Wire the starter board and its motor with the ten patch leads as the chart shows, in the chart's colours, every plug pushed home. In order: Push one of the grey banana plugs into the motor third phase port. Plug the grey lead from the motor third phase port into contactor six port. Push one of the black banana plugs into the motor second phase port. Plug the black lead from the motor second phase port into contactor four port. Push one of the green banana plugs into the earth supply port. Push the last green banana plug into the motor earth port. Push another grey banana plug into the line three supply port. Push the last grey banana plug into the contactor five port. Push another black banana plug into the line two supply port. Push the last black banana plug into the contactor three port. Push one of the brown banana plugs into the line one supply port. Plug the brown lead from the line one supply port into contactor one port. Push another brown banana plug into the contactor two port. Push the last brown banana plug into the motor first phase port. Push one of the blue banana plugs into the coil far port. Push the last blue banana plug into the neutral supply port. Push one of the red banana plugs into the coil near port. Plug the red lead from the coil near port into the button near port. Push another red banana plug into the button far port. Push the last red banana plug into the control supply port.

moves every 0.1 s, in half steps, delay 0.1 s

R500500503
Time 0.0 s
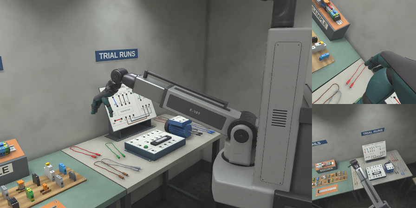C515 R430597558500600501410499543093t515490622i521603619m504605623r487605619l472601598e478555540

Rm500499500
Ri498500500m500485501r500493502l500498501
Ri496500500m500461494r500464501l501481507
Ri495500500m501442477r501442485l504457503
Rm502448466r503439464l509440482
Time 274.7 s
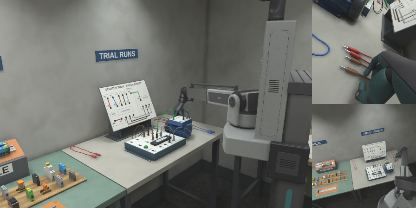C515 R549665737514599504419514443002t518533605i518563605m506537587r491531578l481532571e569609730

R489510480
R489516480
R493518485499500498500
R497520493
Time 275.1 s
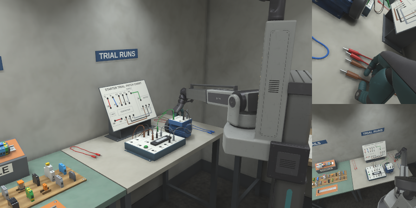C515 R548667734514599504419514443002t518533605i518563605m506537587r491531578l481532571e568611727

R499520498
R498520501
R498518501
Rt500500499
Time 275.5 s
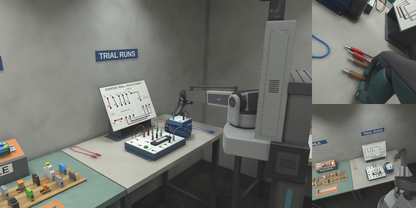C515 R548671733515599503419514442001t518533605i519562604m506537587r491531578l481532571e568614727

R501510502t500502499i500500501
Rt500505499i500497501
Rt500505500
Rt500504500i500498502
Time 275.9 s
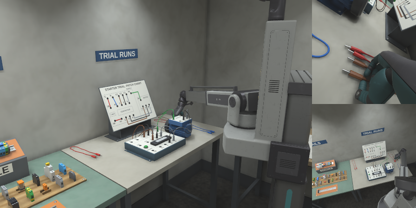C515 R547672733515599503419514442000t518535604i519559602m506537587r491531578l481532571e567615727

Ri500498502
Rt500502501i500497501
Rt500502501i500497501
Rt500503501i500497500
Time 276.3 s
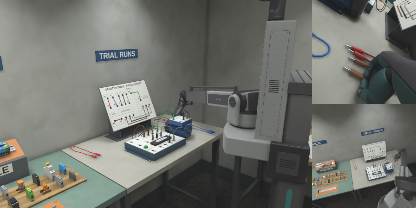C515 R548672733515599503419514442000t518539603i520555602m506537587r491531578l481532571e568615727

Rt500503501i501496500
Rt500503501i501496499
hold
Rt500501500i500498499l501500500
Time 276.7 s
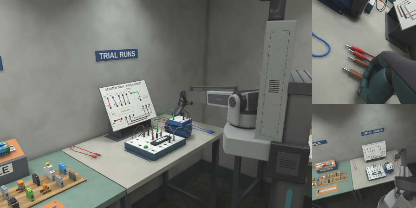C515 R548672733515599504419514442000t517540603i520553603m506537586r491531578l481532571e568615727

Rt500503498i500496497m500499498r501499497l501500498
Rt501506497i501494496m500498496r501499496l502499496
R497504500i501494496m500498496r500499496
R497498500m500498496r500499496l502500496
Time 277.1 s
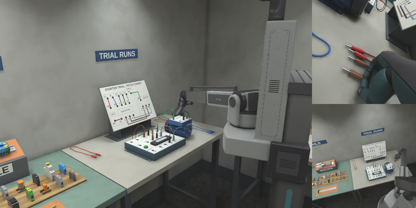C515 R548672733515599504419514442000t517539603i520552602m506536586r491531577l482532570e568615727

R497492500m500498496r500499496l502500496
R498482501t500505498m500499496r500499496l502500496
R498474501t500503499i498498498m500499496r500499496l501499496
R499472498t500502499m500499496r500499496l500500497
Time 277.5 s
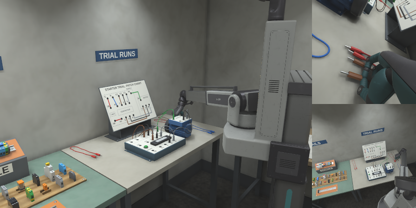C515 R548670734515599504419514442000t518540603i523551602m506533580r492530572l484531563e568614727

R499474498i498498498m500499496r500500496
R497484500m500500498l500501500
R498494501l500500502
Rm500501501
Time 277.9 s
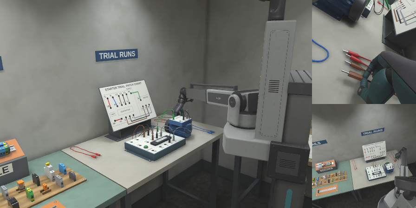C515 R548665734515599504419514442000t517540603i520552602m507533575r492529569l483531560e568609727

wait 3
R498500501
R497500503
R497496503501502502500
R497480503504502502500
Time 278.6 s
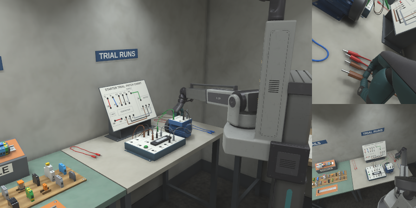C515 R548665734515599503419514442000t517540603i520552602m507533576r492529569l483531561e568609727

R498460501507500502500
R498438501511500501500
R498416501514500504500
R499392498518500506500
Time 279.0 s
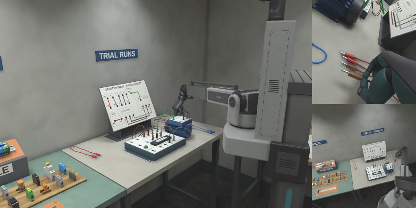C515 R547659735513599507419515444000t517540603i520552602m507533576r492529569l483531561e568602725

R499374498521502506500t501503499i501496498
R497366497521502506500
R497364497521500506500t501504499m500500499r500500498l501500500
R499366496522500505500t501505498i501495497m500499498r500500497l501500499
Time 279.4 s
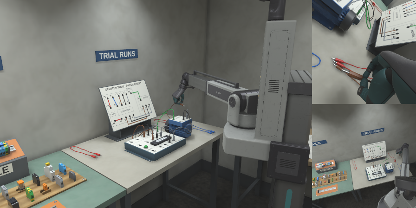C515 R547631735509597523417520447000t517540603i520552603m507533576r492529569l483531561e571578717

R499366496522500505500i501495496m500499496r500500496l501500498
R499366496522500508500t501506497m500499496l501500498
R498366494522500508500i499494496r500500496l501500498
R498366491521500506500m500500498
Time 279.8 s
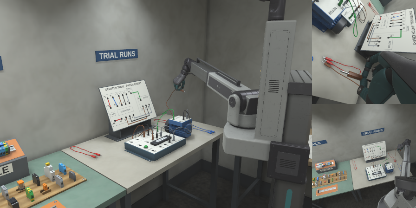C515 R547602734504592538416524451000t518540603i523551602m507532573r492529566l483531559e574554708

R498366488521500506500m500500498
R497366487521500506500r499500498
R495366484521500506500t500506496
R493366482521498506500
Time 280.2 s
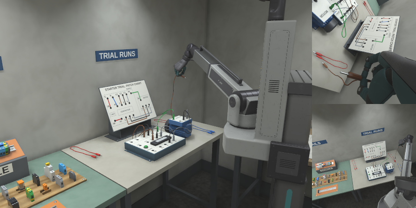C515 R547572732499585552415527455000t518540604i523551602m507532570r493529564l483531557e576530699

R492368478521498506500
R487368472521498506500
R482368468521496506500
R476370460521494506500
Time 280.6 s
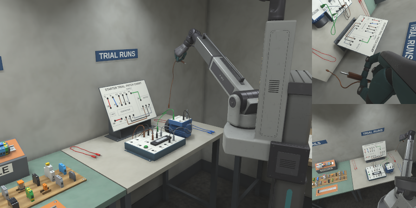C515 R546547728495578563414529458000t518540603i523551602m507532570r492529564l483531557e577508689

R471374454519492508500
R463384448518492506500
R458396444515490506500
R450412438513488507500
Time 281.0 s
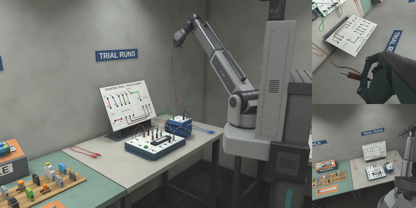C515 R540516718488566574415531458000t518540603i523551602m507532570r492529564l483531557e575488677

R445428432512486506500
R440448425509484505500
R433466420508482504500
R428482414505482503500
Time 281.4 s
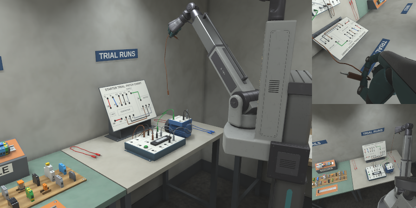C515 R529500703478559578418532452000t518540603i523551602m507532570r492529564l483531557e568477663

R423494408503480503500
R421502405501478502500
R418506402501476502500
R415512399500474500500
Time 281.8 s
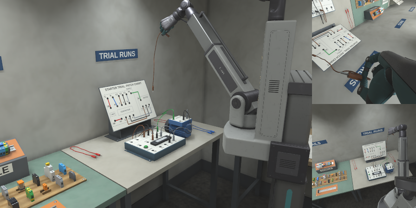C515 R513497683466555576425533442000t518540603i523551602m507532570r492529564l483531557e558476649

R417514397497474500500
R417518397497474500500
R417520397497474500500
R417524397496474498500
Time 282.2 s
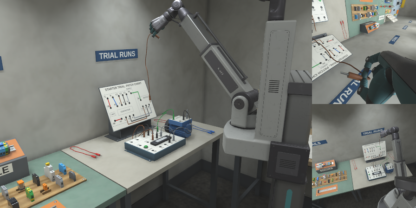C515 R495500660453556568437533430000t518541603i523551602m507532570r492529564l483531557e546479635

R420526398495474497500
R421526396496474495500
R421526396496474495500
R420528398495474494500
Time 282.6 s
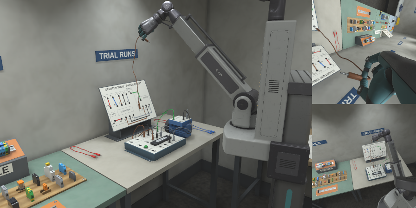C515 R477505637442558558452533419000t518541603i523551602m507532570r492529564l483531557e531482622

R421528399495476494500
R425528407495478494500
R428528411495478494500
R435528419495480494500
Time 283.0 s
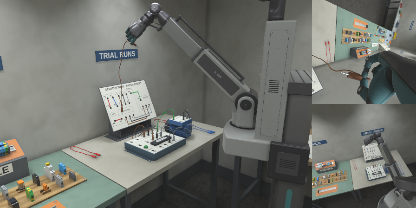C515 R461510614436562546468533411000t518541603i523551602m507532570r492529564l483531557e516485609

R441528427495484494500
R447524435498486494500
R451520442498486494500
R458514451496488495500
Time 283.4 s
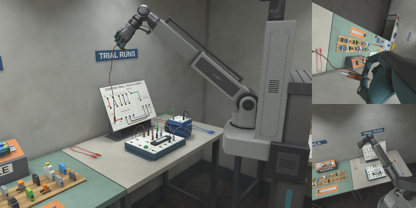C515 R448516597434566537481532407000t518541603i523551602m507532570r492529564l483531557e502488599

R465510459497490497500
R472506466499492498500t500505497i498496496
R476502470499494498500t500503499i498497498m500500501
R481500479499496498500i498498498m500500503r500501500l501500502
